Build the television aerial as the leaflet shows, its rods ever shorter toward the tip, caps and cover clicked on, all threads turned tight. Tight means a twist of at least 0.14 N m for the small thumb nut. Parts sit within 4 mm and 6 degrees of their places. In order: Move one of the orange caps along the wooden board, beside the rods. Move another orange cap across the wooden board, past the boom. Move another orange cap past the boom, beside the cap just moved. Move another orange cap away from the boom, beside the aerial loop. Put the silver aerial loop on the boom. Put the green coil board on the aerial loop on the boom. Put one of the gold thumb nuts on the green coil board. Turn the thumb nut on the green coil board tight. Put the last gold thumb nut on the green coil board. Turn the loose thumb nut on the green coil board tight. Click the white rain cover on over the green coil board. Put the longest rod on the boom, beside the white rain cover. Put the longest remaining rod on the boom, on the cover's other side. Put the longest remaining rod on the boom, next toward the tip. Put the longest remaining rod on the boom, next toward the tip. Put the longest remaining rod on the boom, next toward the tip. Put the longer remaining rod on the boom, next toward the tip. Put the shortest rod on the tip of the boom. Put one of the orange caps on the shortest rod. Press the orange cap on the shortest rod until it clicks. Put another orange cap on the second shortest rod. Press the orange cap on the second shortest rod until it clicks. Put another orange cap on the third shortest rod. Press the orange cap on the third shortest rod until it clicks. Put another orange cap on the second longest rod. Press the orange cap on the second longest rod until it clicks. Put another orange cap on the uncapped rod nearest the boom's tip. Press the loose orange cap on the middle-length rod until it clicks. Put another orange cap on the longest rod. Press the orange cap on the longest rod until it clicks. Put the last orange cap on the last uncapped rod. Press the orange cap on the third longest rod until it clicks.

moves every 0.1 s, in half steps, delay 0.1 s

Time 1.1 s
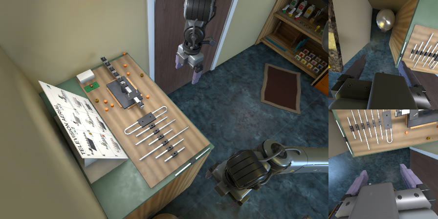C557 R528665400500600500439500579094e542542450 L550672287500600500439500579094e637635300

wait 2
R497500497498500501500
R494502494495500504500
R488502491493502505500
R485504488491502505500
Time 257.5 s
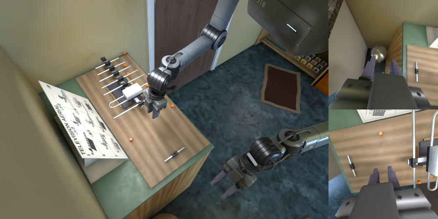C557 R496705369487599491439499579027e558652446 L553692291447577463443500582044e669639336

R565516415497500502500
R564518413497500502500
R562528417497500502500
R559540421497500502500
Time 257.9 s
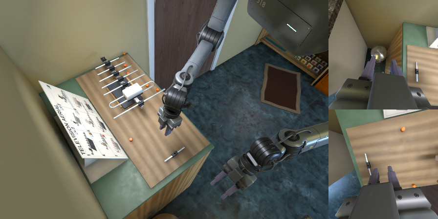C557 R509709353486598489439500579027e555651442 L553692291447577463443500582044e669639336

R552558435497500502500e484488458
R539568450497500502500e487486461
R521560473e495490470
R510542489e500496481
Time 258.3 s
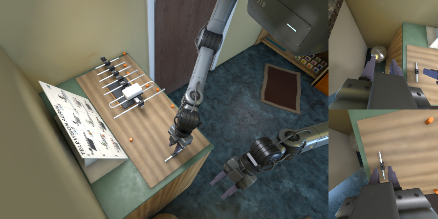C557 R519723339484598488439500579027e552647431 L553692291447577463443500582044e669639336

R502522499e501500494
R498506501
hold
R500500500
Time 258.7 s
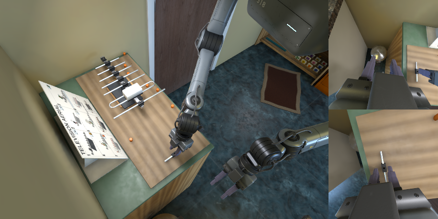C557 R519726339484598487439500579027e552647430 L553692291447577463443500582044e669639336

R500502500
R500512500
R497524499
R497536499
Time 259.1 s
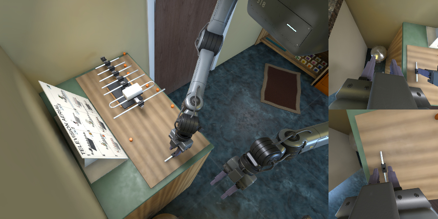C557 R519729339484598487439500579027e552647429 L553692291447577463443500582044e669639336

R498542501
R501538502
R500526500
R500514500
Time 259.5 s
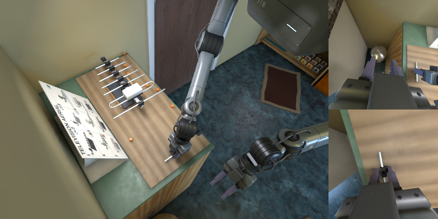C557 R519736339484598487439500579027e551646425 L553692291447577463443500582044e669639336

hold
hold
R500500500500500500473
hold
hold
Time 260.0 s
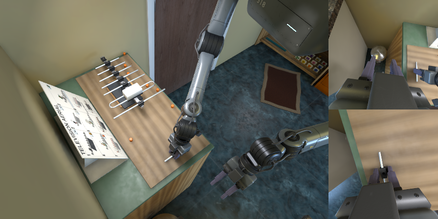C557 R519737339484598487439500579027e551646425 L553692291447577463443500582044e669639336

R499500498
hold
hold
hold
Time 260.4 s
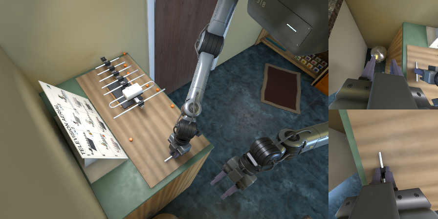C557 R519737339484598487439500579015e551645425 L553692291447577463443500582044e669639336

hold
R501484502
R499462503e495506522
R495434508
R488410515
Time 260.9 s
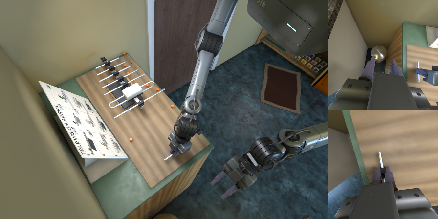C557 R518729340484598487439500579015e551647430 L553692291447577463443500582044e669639336

R478406530
R465412545
R451428561
R444446572
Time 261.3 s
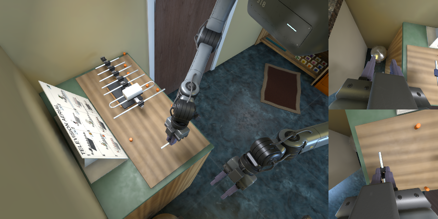C557 R511710349484598487439501579015e553650440 L553692291447577463443500582044e669639336

R438464583
R433478586
R433486586
R433490586
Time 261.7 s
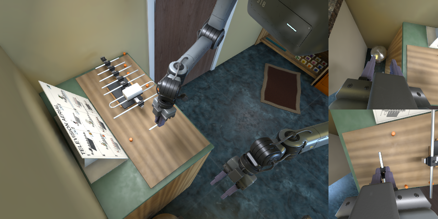C557 R497703368484598487439501579015e557652448 L553692291447577463443500582044e669639336

R433492586
R433490586
R433490586
R433490586
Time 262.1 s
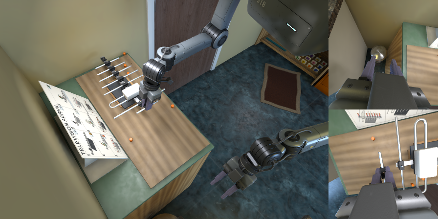C557 R482701387484598487439501579015e561652449 L553692291447577463443500582044e669639336

R433490586
R433490586
R433490586
R432490584
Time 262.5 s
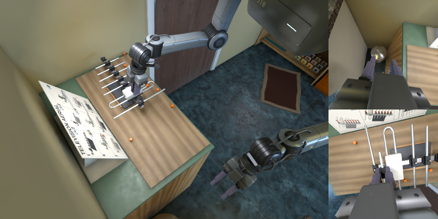C557 R467699406484598487439501579015e558651445 L553692291447577463443500582044e669639336

R432490587
R432490587
R433490586
R433490586
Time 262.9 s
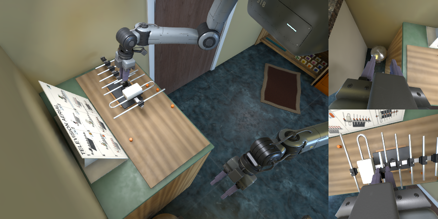C557 R452697425484598487439501579015e548649444 L553692291447577463443500582044e669639336

R433490589
R433490586
R433490586
R433490586
